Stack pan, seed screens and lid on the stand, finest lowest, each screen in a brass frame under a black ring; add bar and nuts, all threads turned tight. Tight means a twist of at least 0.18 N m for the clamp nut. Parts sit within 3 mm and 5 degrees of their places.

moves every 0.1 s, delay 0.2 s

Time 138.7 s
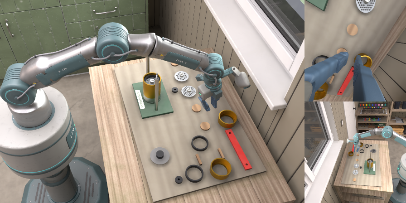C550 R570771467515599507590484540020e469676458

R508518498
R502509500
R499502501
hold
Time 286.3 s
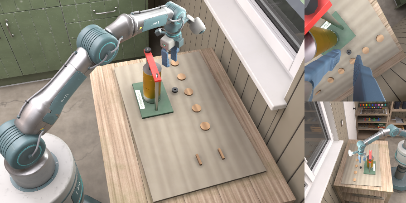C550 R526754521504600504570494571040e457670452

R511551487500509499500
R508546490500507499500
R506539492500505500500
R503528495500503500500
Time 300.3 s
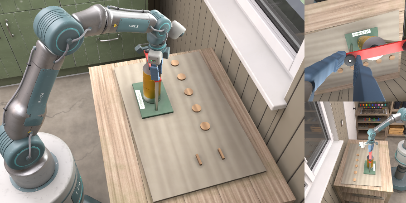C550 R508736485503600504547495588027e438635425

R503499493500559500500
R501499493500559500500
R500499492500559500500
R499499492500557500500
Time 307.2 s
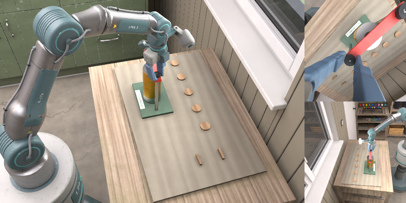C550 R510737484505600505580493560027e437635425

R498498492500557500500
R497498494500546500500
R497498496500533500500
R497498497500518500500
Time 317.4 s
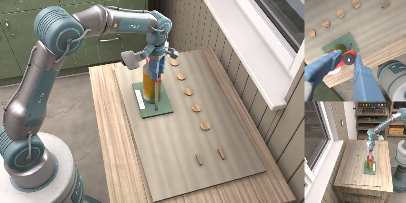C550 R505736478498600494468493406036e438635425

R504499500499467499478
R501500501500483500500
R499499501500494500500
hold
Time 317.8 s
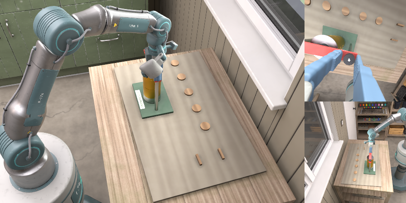C550 R507736478502600493523493403036e438635425

R498498500500502500500
R497498499500512500500
R495498499500524500500
R494498500500539500500
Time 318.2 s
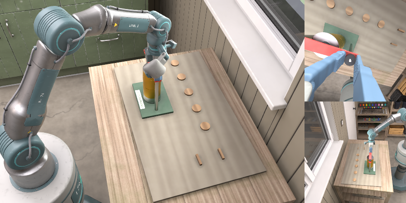C550 R507737478502600493528493404027e438635426

R492498500501551500500
R492498502501557500500
R492498503501559501500
R493498504501559501500
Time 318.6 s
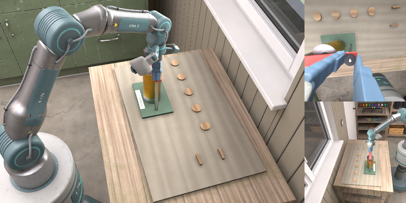C550 R505737478499600493466493406027e438635426

R494498505501559501500
R495498505501558501500
R497498506501558501500
R498498506501558501500
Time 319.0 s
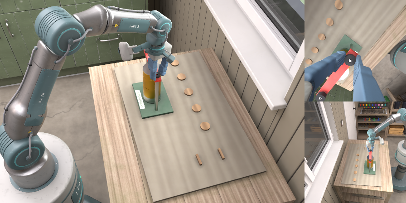C550 R503737480495600496411494454027e438635426

R499498506502559500500
R501498505502559500500
R502498504501559501500
R503498503501559501500
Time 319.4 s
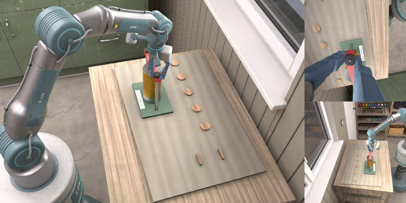C550 R503737483495600503411494545027e438635425

R504498502501559500500
R504498501501559500500
R505498500501559500500
R504498498501559500500
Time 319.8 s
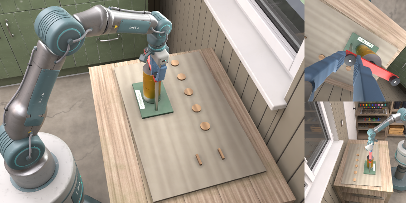C550 R505737485498600506465494594027e438635425

R504498497501559499500
R503498495501559499500
R503498494501559500500
R501498493501558500500
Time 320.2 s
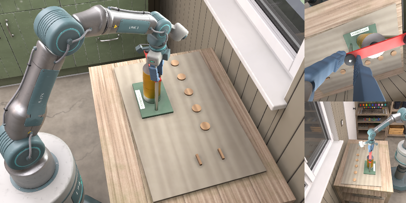C550 R508737485503600505548494588027e437635425

R500498493500558500500
R499498492500559500500
R497499493500557500500
R497498494500546500500
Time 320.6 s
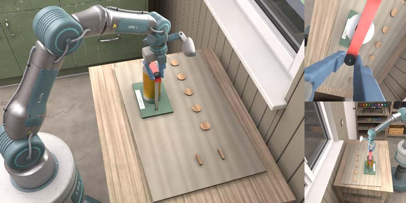C550 R510737482507600502597493523027e437634425

R496498496500533500500
R497498498500518500500
hold
hold
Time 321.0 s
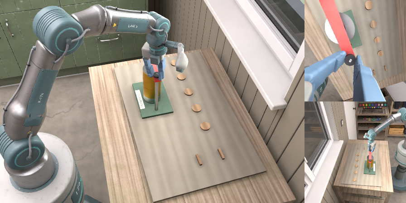C550 R510737480507600497590492457027e437635425

hold
R498498499500500500510
R499497499500498500509
R501497500500488500500
R502497502500476500500
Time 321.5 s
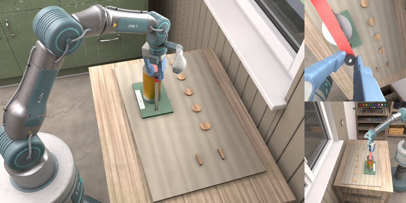C550 R510737480507600497587492452027e437635425

R501498504500462500500
R500499505500452500500
R499499506500447500500
R497499507500446499500
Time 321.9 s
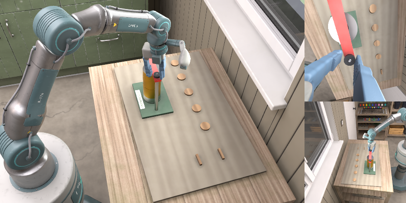C550 R511736481507600499599493490036e438635425

R496498507500446499500
R494498505500446499500
R493498504500446500500
R492498503500446500500
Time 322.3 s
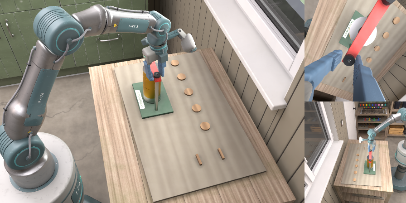C550 R510736484506600504583493555036e437635425

R492499502500446500500
R491499500501446500500
R491498498500446500500
R491498497500446500500
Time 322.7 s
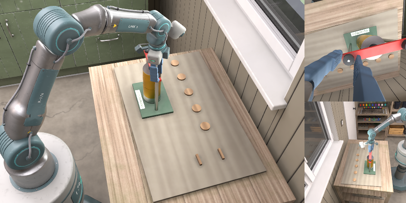C550 R507736486501600506510494599036e438635425

R491499496500446500500
R492499494500446500500
R494498492500445500500
R495498492500445500500
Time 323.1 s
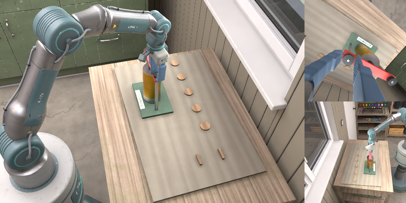C550 R504736486497600506445493583036e437635425

R496499491499446500500
R497499491499446500500
R499499491499446500500
R501499491499446500500
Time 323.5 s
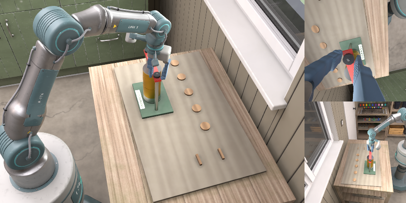C550 R502736483494600502402494520036e437635425

R503498491500446500500
R504498492500448500500
R504499494499457499500
R503500497499468499478
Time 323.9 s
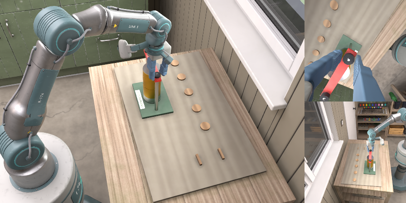C550 R503736479494600497417493445036e438635425

R501499499500483499500
R500498500500494500500
R500498500
R499498500500502500500
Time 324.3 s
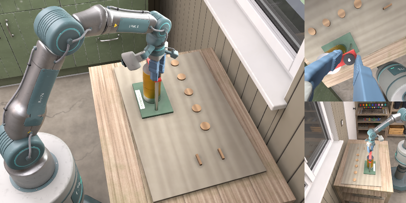C550 R504737478497600494452493413033e438635425

R498498500500512500500
R497498501500524500500
R496498503500538500500
R496498504501548500500
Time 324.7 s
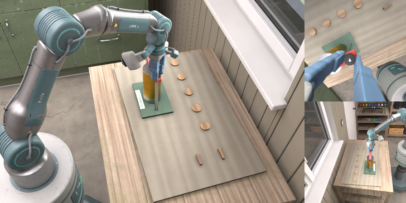C550 R504737479496600494447493415029e438635426

R496498505501553500500
R497498505501554500500
R498498505501554500500
R499498505501554500500
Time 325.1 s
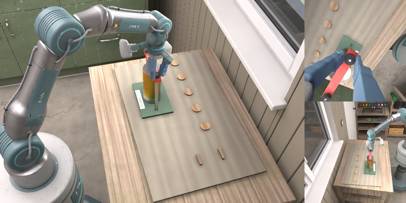C550 R503737481494600497407493464029e438636426

R501498505501554500500
R501498504501554500500
R502498503501554500500
R503498502501554500500
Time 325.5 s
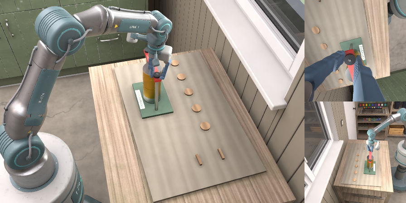C550 R503737484494600502413494548029e438635425

R503498501502555500500
R504498500502555500500
R504498499501554500500
R503498498500552501500
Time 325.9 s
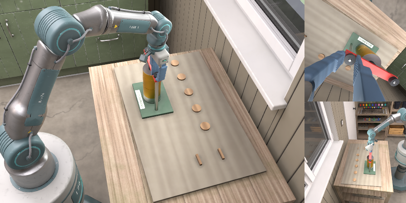C550 R505737485498600506463494593029e438635425

R502498498501540500500
R500498498500527500500
R499498498500519500500
R499498498500518500500
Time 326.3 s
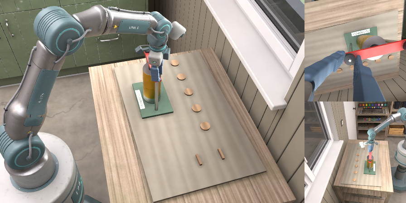C550 R508737485502600507532493594029e437635425

R499498498500518500500
R499498498500520500500
R499499496501532500500
R500499495501546501500
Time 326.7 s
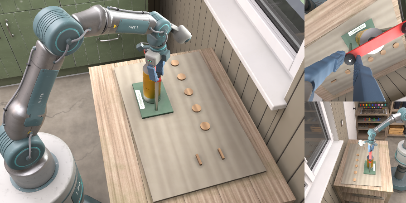C550 R509737485505600506556493582029e437635425

R500499494501553501500
R500499492500552500500
R499499492500540500500
R497499494500527500500
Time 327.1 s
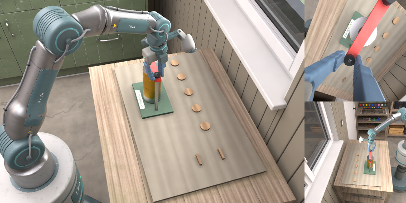C550 R510737484507600503592493538029e437635425

R497499495499520501500
R499498499500499500500
hold
hold
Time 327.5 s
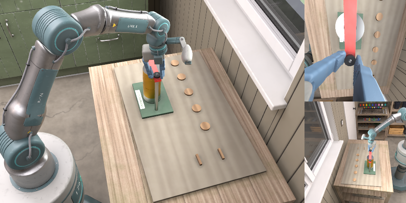C550 R510737482508600500600492494027e437634425

hold
hold
R499499498500503500500
R499499498500507500500
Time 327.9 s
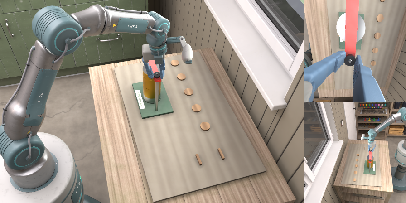C550 R510737482508600501600492500027e437634425

R499499498500507500500
hold
hold
hold
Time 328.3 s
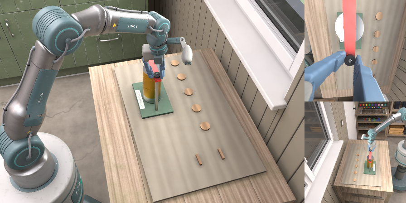C550 R510737482508600500600492495027e437635425

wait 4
R499499499500505500500
R499499498500509500500
hold
R499499499501504499500
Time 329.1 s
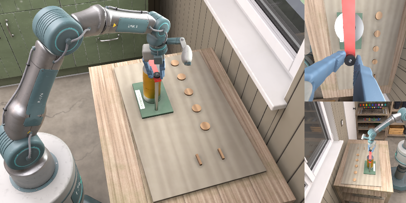C550 R510737482507600500599493493027e437635425

hold
hold
R499499499500501500512
hold
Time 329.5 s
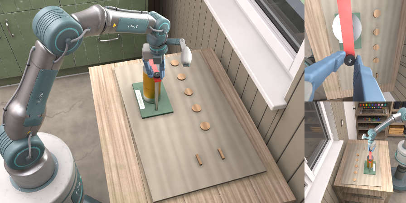C550 R510737482508600500599492487028e437635425

hold
hold
R498499499
hold
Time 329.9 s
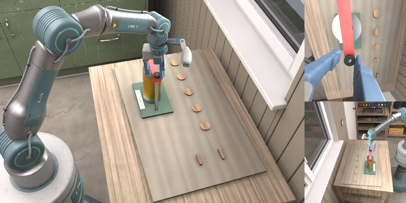C550 R510737482508600500599492486040e437635425

hold
R499498499
R500495499
R501486498
R500476498
R496467497
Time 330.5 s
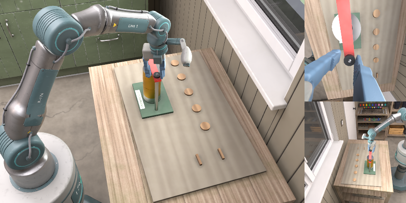C550 R511735482508600500599493486040e437634425

R490463497
R481464495
R473469493
R468477492
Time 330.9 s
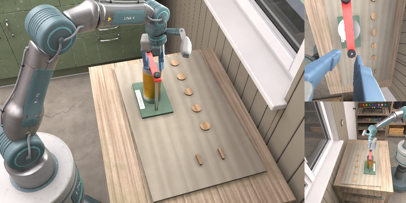C550 R507721481508600500599492486040e431630421

R469484492
R480492494
R492497497
hold
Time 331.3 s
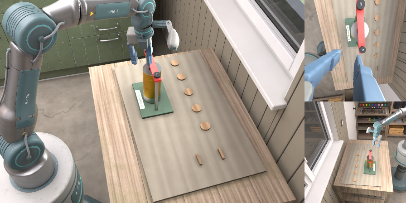C550 R496714478508600500599492486040e423626416

hold
hold
hold
hold
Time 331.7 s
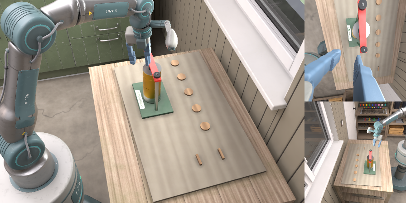C550 R496714478508600500599492486040e422625415

hold
hold
hold
hold
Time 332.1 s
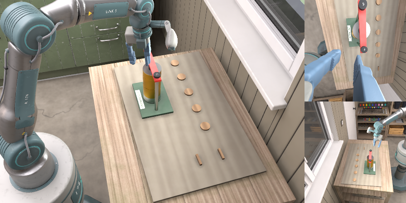C550 R496714478508600500599492486040e422625415

hold
hold
hold
hold
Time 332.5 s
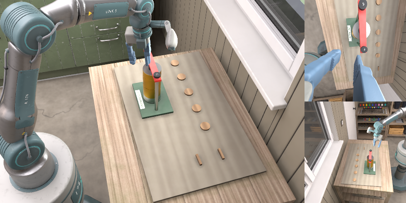C550 R496714478508600500599492486040e422625415

done
